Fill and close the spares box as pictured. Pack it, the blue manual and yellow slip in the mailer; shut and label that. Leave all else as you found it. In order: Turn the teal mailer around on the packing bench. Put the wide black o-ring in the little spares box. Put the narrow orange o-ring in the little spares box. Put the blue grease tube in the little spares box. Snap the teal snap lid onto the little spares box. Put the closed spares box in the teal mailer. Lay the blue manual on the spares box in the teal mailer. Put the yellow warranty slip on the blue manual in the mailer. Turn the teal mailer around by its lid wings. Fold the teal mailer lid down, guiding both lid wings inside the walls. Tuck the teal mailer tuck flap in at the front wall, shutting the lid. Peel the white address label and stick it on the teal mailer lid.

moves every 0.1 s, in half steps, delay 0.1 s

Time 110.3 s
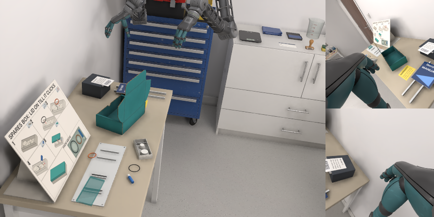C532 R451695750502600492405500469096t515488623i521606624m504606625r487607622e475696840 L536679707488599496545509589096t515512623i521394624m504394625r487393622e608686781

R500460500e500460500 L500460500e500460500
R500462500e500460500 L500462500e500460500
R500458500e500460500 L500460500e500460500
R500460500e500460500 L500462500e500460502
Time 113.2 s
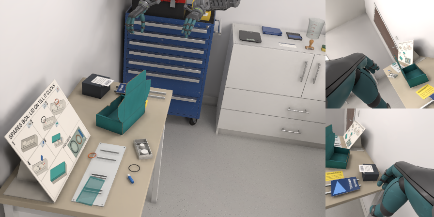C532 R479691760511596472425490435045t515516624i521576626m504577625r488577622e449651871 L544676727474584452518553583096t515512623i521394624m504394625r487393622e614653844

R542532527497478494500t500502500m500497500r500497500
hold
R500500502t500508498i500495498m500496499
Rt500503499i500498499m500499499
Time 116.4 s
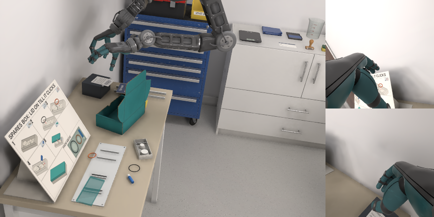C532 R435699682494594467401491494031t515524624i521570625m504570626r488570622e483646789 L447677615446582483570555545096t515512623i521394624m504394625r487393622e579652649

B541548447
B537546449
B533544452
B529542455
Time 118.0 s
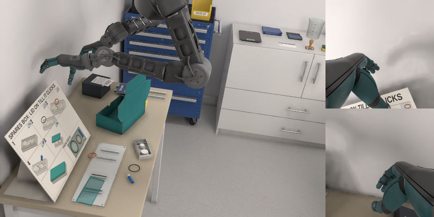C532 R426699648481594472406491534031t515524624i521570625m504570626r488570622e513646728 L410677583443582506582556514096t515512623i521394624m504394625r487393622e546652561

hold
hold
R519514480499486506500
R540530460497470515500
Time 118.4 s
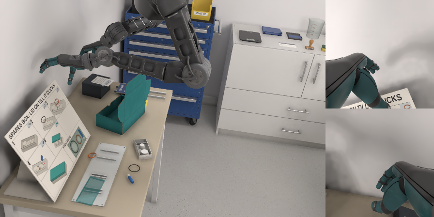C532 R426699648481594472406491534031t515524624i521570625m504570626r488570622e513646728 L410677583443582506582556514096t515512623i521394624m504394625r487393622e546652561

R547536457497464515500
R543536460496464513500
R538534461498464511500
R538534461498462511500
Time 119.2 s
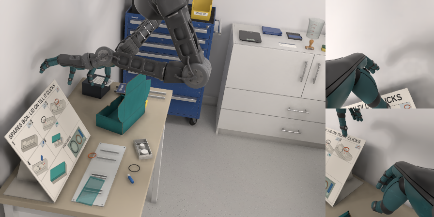C532 R442713631483590460405475483031t515524624i521570625m504570626r488570622e506645735 L410677583443582506582556514096t515512623i521394624m504394625r487393622e546652561

R528530462500462502500
R526528463502462502500
R524526463502462500500
R522524463504460499500
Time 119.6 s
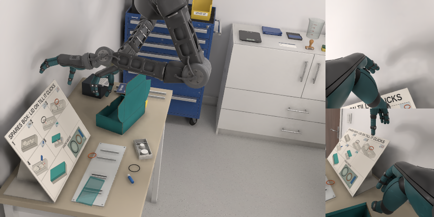C532 R448720623493590458414473457031t515524624i521570625m504570626r488570622e497648735 L410677583443582506582555514096t515512623i521394624m504394625r487393622e546652561

R520522464506460497500
R518520464509462494500
R516518467511464494500
R515514469513464494500
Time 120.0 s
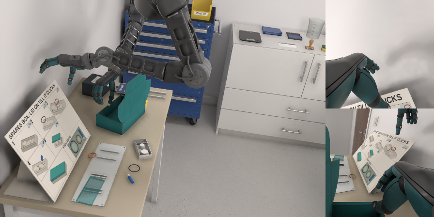C532 R453725615506592462430477433031t515524624i521570625m504570626r488570622e478651733 L410677583443582506582556514096t515512623i521394624m504394625r487393622e546652561

R513512471517464493500
R511508472519466494500
R511506474523468494500
R511504480523470494500
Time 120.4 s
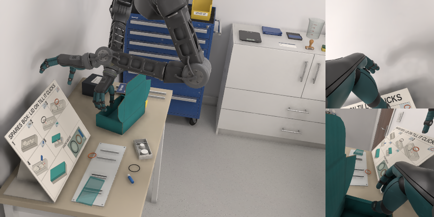C532 R456728609518595476449488415031t515524624i521570625m504570626r488570622e455651726 L410677583443582506582556514096t515512623i521394624m504394625r487393622e546652561

R504502489515482495500
R501500496506494497500
hold
hold
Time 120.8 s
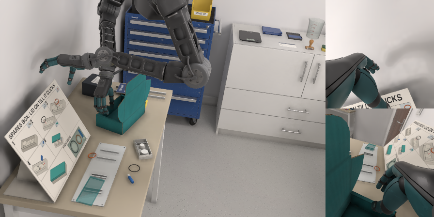C532 R457729607524597490461500408031t515524624i521570625m504570626r488570622e443649718 L410677583443582506582556514096t515512623i521394624m504394625r487393622e546652561

hold
hold
R491524506500504500500t500503500i500499500m500498500r500499500e500502498
R482546511500506500500t500508499i500497500m500497499
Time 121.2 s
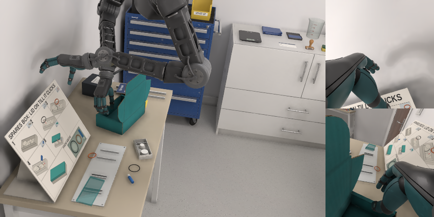C532 R457729607524597490460500408031t515524624i521570625m504570626r488570622e443649718 L410677583443582506582556514096t515512623i521394624m504394625r487393622e546652561

R486550511t500501500i500499500m500499500
R493544505500502500500t500498500
R496540501500502500500
R498534500
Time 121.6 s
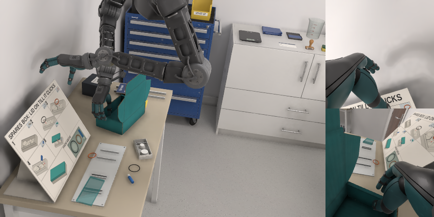C532 R454739609524597489458500409027t515526624i521569625m504569625r488569622e444651716 L410677583443582506582556514096t515512623i521394624m504394625r487393622e546652561

R500520500
hold
hold
R500500502t500504500i500496500m500494500r500495500
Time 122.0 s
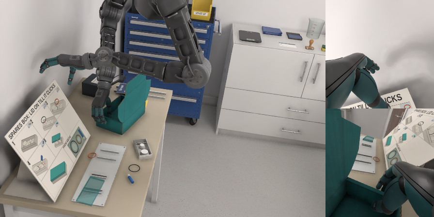C532 R454743609524597489457500410029t515525624i521569625m504569626r488569622e446652715 L410677583443582506582556514096t515512623i521394624m504394625r487393622e546652561

hold
Rt500504500i500496500m500494499r500495500
Rt500504500i500496500m500494499r500495500
Ri500496500m500495500r500495500
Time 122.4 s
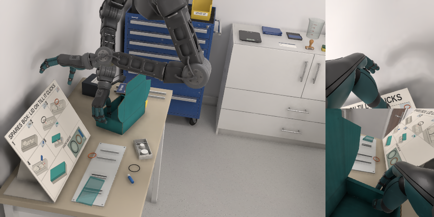C532 R454743609524597489457500410019t515529624i521565625m504562625r488564622e446652715 L410677583443582506582556514096t515512623i521394624m504394625r487393622e546652561

Rt500503500i500495500m500496500r500495500
Rt500504500i500495500m500495500r500495500
Rt500504500i500495500m500495500r500495500
Rt500504500i500495500m500495500r500494500
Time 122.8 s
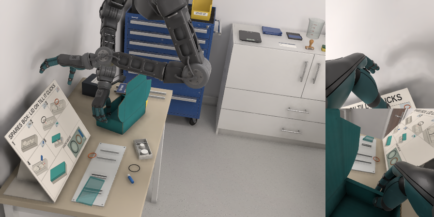C532 R454743609523597489457500410009t515533624i521559625m504557625r488557622e446652715 L410677583443582506582556514096t515512623i521394624m504394625r487393622e546652561

Rt500499500i500495500m500501500r500494500
Ri500495500r500500499
Rt500507498i500498499m500497499r500498499
Rt501519494i499493497m500493498r500497499
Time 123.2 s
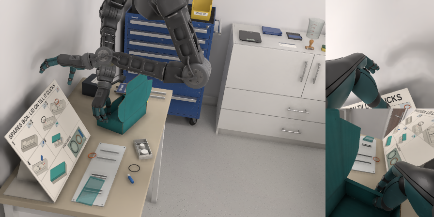C532 R454743609523597489457500409009t515532625i521554626m504557626r487554622e446652715 L410677583443582506582556514096t515512623i521394624m504394625r487393622e546652561

Rt503528489i499488494m501491496r501497499
Rt503530487i499485493m501491495r501495498
Rt503529488m501491496r501495498
R496500499500502500500
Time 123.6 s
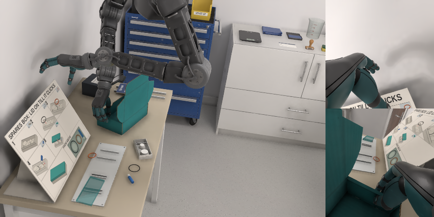C532 R454743609523597489457500409004t516535624i521554625m505554625r488553622e446652715 L410677583443582506582555514096t515512623i521394624m504394625r487393622e546652561

R471500495500514500500
R446500494500528500500
R434500494500534500500
R438502497500534500500
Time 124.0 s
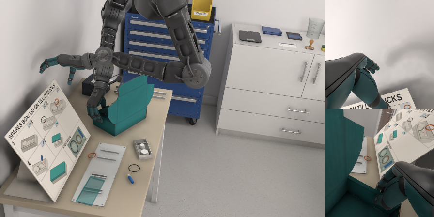C532 R446743608522597486446500416004t516535624i522554625m505553625r488552621e449653715 L410677583443582507582555514096t515512623i521394624m504394625r487393622e546652561

R459500508500534500500e533510504
R483500517500534500500e547512514
R503500528500534500500
R514500532500534500500
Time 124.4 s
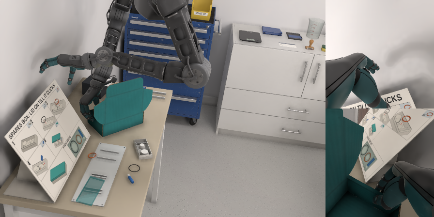C532 R439743610518596481426500432004t517535624i522554625m505553625r488552621e456655716 L410677583443582507582555514096t515512623i521394624m504394625r487393622e546652561

R519500537502534502500
R523500536502534502500
R525500538500532500500
R525500538500532500500
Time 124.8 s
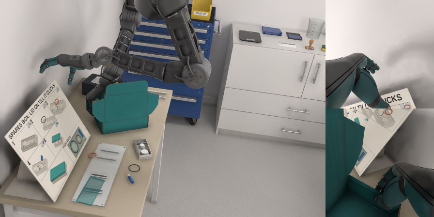C532 R443743618512597477412500453004t517535624i522554625m505553625r488552621e472657721 L410677583443582507582555514096t515512623i521394624m504394625r487393622e546652561

R528500540500534500500
R531500537500534500500e563492509
R533500539502534500500t501528488e556490508
R532500539502534502500
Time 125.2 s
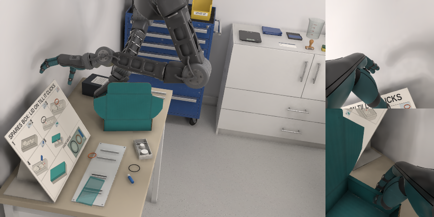C532 R449743626507597475403500476004t517535624i522554625m505553625r488552621e487656724 L410677583443582507582555514096t515512623i521394624m504394625r487393622e546652561

R537500538500534500500
R539500538500534500500
R537500538502534500500
R537500534502530500500
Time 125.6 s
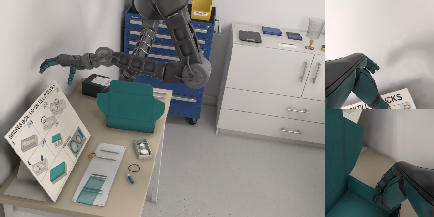C532 R457743635500597474400500501004t516535624i522554625m505553625r488552621e499653725 L410677583443582507582555514096t515512623i521394624m504394625r487393622e546652561

R524498522500518500500
Rt500521492i498488495m500494497r500498499
R500500500500502500500t500507498i499496499m500498499r500499500
Rt500499500i500501500m500501500r500501500
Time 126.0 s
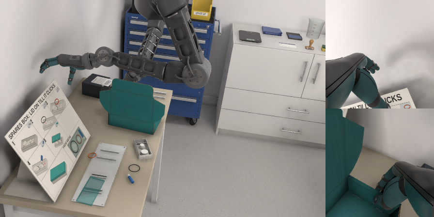C532 R461743639497597474401500512004t516535624i521555625m505553625r488552621e506651725 L410677583443582507582556514096t515512623i521394624m504394625r487393622e546652561

Rt500497500i501503500m500503500r500504500
Rt500496500i501505500m500505500r500504500
Rt499490500i500513500m500513500r500514500
Rt499493500i500510500r500512500
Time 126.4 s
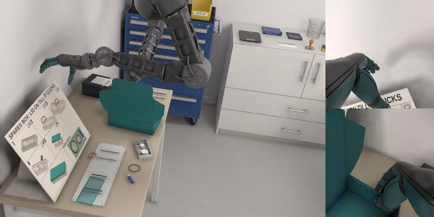C532 R461743638497597474401500513013t516531625i522559626m505558625r488556622e506651725 L410677583443582506582556514096t515512623i521394624m504394625r487393622e546652561

Rt499497500
Rr500504500
Rm499500500
hold
hold
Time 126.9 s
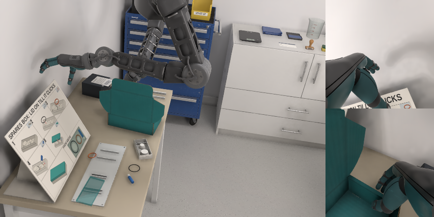C532 R461743638497597474401500513027t515526625i522568626m504568625r487568621e506651725 L410677583443582506582555514096t515512623i521394624m504394625r487393622e546652561

hold
Li499500500m500507500r500502500
Li497500500m500533494r500520501
Li495500500m501555473r501552487
Li495500500m502550457r502562457
Lm502527461r502540448
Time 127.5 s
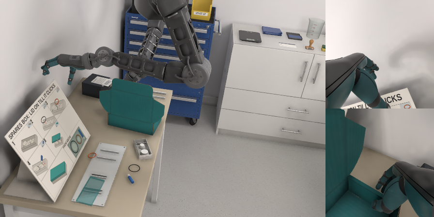C532 R461743638497597474401500513027t515526625i522568626m504567625r487568621e506651725 L410677583443582506582555514085t515512623i518395624m504430617r488419621e546652561

Lr502513462
Lm500502493r501501487
Lm500500495r500500495
hold
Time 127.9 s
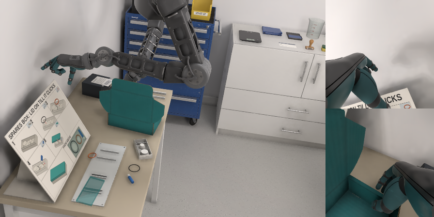C532 R461743638497597474401500513027t515526625i522568626m504567625r487568621e506651725 L410677583443582506582556514072t515512623i515395624m506457578r490460569e546652561

hold
Lr500500499
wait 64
R500496500i499500500m500501500 L506504499498502500500t500499501i500502501
R500474500t500498500i499502500m500503500r500502500 L528522489491512498500t500488502i500517500
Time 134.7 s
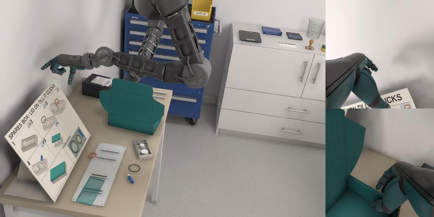C532 R461743638497597474401500513027t515526625i522568626m504567625r487568621e506651725 L410677583443582506582556514072t515512623i515395624m506456574r490460566e546652561

R496450503t500501500i500499500m501500500r500499500e500488522 L555542478483522497500t500488501i500517499
R479442506497500505500i500499500m500499500r500499500e493486530 L568552471479528496500t500487501i500513495
R456444514494502511500r500499500e488488533 L570554473479530496500i501512483
R435450522493502518500 L568554471480528493500i501511485
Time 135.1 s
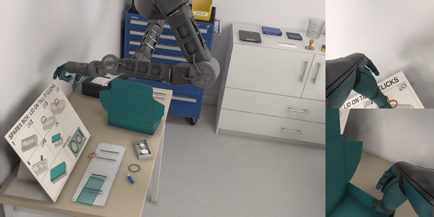C532 R459734639496596473401499513027t515526625i521568626m504568625r488568621e506649729 L420685579446584505584554496051t515500626i515413623m506456574r490460566e552645549

R421454527494504521500 L568554471480528493500t500499497i501509490
R412454528496504521500 L566552472480530493500t500495493i501510498
R411454526497502519500 L568552471480530493500t500490485i501512500
R411454526499502516500e462494525 L568554469480530491500t500489484i501508500
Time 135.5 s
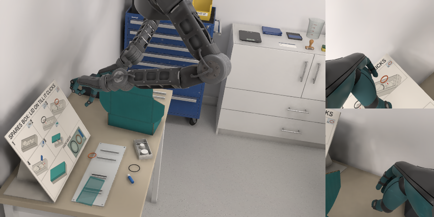C532 R443723644482594470402486515026t515527625i521567625m504567625r487568621e501646736 L434697573450587504582548470037t516494623i516427608m506456574r490460566e557634534

R412456528502502512500 L566554470482530491500t501491488i501506499
R407456527505500505500 L563552468484528489500t501491495
R415458524506498499500 L565552468484528489500t501489499i500502500
R446472514 L565552466484530489500t501489499
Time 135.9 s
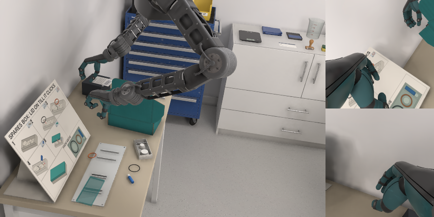C532 R423713650474592471404478516026t515527625i521567625m504567625r487568621e493645741 L449708566456590501576538447019t516481607i518436608m506456574r490460566e557624523

L565552464485530486500t501495500i500501500
L566552461487530484500t500499499i501505498m500500499r500500499
L562550462489530484500t500501500i500501500m501500500r501500500
L562550460491530483500t500500499i500501499m500500501r501500500
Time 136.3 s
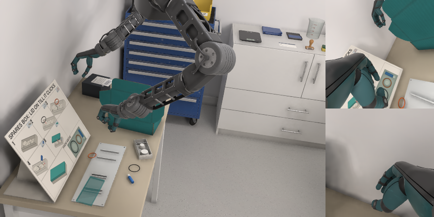C532 R417710652475593472403478515026t515527625i521567625m504567625r487568621e489645742 L463720558465594500564524427009t517472606i518438607m506457574r490460566e551617513

L562550458492530481500t501494498i501504498m500500498r500500498
L562550458494532481500t500499500i500501500m499500500r499500500
L559548455496530480500t500496499i500503499m500500498r499500498
L561548454498530480500t500500501i499496501m500500501r500500501e463504484
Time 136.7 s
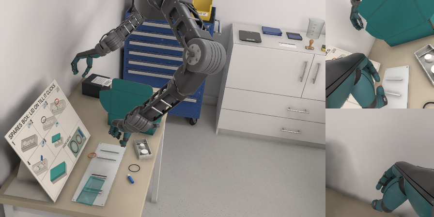C532 R417710652475593472404478515026t515527625i521567625m504567625r487568621e489645742 L477731550477597501548512413005t518469605i519441606m506457573r490460565e541612504

L563548454500530478500t500500501i499496501e473514495
L561548454502530477500e476522500
L555544455504526479500m500500501e478526504
L535526471502516487500
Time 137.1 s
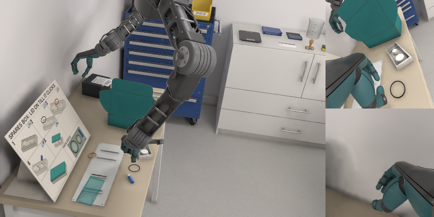C532 R417710652475593472404478515026t515527625i521567625m504567625r487568621e489645742 L491742540493600504529506404006t517468606i518437607m506457574r490460566e535615503

hold
L502502500
hold
L498500500
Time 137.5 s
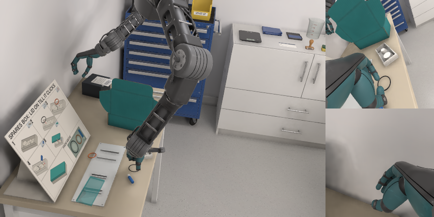C532 R417710652475593472404478515026t515527625i521567625m504567625r487568621e489645742 L496746536498600505522505403007t517469606i518437608m506457574r490460566e533617503

hold
hold
L495524507
L490546512
L489552516502500500500
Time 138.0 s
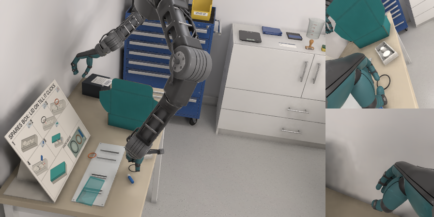C532 R417710652475593472404478515026t515527625i521567625m504567625r487568621e489645742 L495749537498600505522505403007t517469606i518437608m506457574r490460566e533619504

L492544510
R500500500 L497534505
L500524502
hold
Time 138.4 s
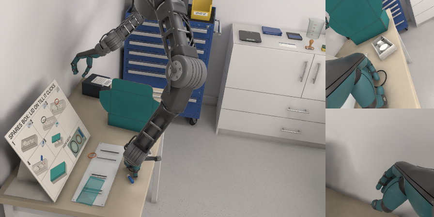C532 R417710652475593472404478515026t515527625i521567625m504567625r487568621e489645742 L493757538499600506522506403006t517468605i518437607m506457574r490460566e531629510

L500508502t500496502i500504501
hold
Lt500497502i500504501
Lt500499501i500504501
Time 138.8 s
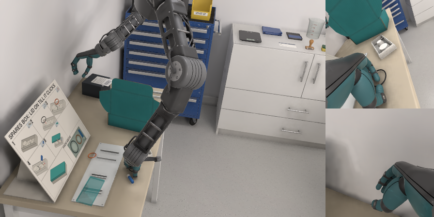C532 R417710652475593472404478515026t515527625i521567625m504567625r487568621e489645742 L493758538499600505522506403001t517464605i518440607m506457574r490460566e531630511

L502508502i500504501
Lt500499501i500504501
Lt500504501i500504501
Li500504501
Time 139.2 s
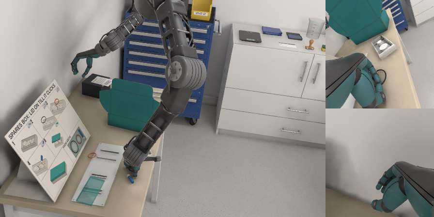C532 R417710652475593472404478515026t515527625i521567625m504567625r487568621e489645742 L493758539499600506522506403000t517463605i519444607m506457574r490460566e531630511

Li500504501
Li500499501
Lt500499501i500501500m500500499
Lt501496500i501502499m500500497r500500497
L504506497t501495499i501504498
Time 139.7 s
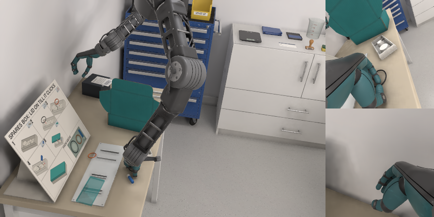C532 R416710652475593472404478515026t515527625i521567625m504567625r487568621e489645742 L493758539499600506522506403000t517465604i519446606m506457574r490460566e531630511

L502498500i501504499m500500497r500500497
L502490500m500500497r500500497
L502482500t501496499i500504499m500500497
L500474498i500504498m500500497r500500497
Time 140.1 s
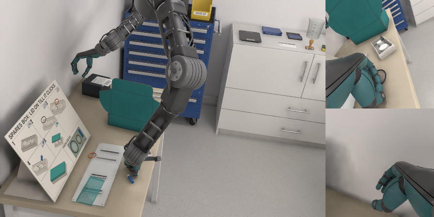C532 R417710652475593472404478515026t515527625i521567625m504567625r487568621e489645742 L493757539499600505522506403000t518462605i520448606m506457570r490460562e531629510

L500464500t500495498i500505498m500500497r500499497
L500458500m500500497
L500472500t501494498m500500497r500499498
Li501506497m500500497r500499498
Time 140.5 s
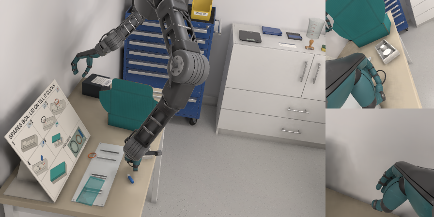C532 R417710652475593472404478515026t515527625i521567625m504567625r487568621e489645742 L493750538499600505522505403000t517463605i519449607m507457566r490459558e532622506

Lt501493497m500499498
L500500500
L501498504500502500500m500499499r500499499
L505486530498514500500
